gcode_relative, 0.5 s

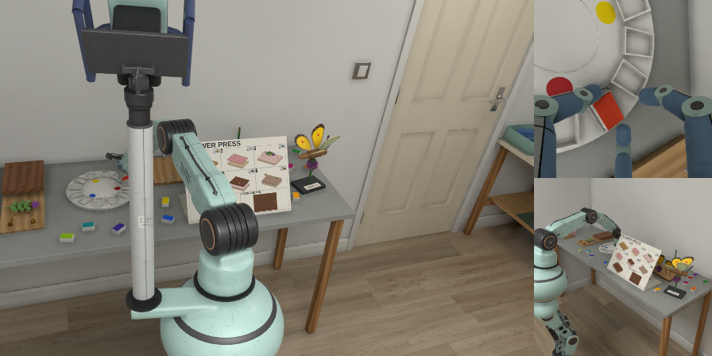R 729 318 49, 46 36 -81, 84 -46 28, 48, tips 0 -34 147, 24 14 145, -30 18 147. Base. Camera -927 164 1113, 82 -22 -54, -18 -98 12

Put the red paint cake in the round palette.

G91 G1 X-9.0 Y5.8 Z91.7 A0.1 B0.3 C1.8 S60.0
M100 (thumb) 0.0 -2.9 0.0
M100 (index) 6.5 3.7 0.7
M100 (middle) -1.0 -0.2 -0.1
